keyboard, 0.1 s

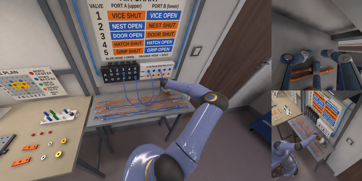R 320 585 691, 40 72 57, 92 -35 -19, 24, tips 0 -20 147, 17 10 147, -17 10 146. Base. Head -10 41. Camera 617, 0 66 75, 100 0 0

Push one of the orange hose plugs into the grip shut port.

> a4 r1 s4 q2 x1 thumb 0 2 -1 index -1 -1 -1
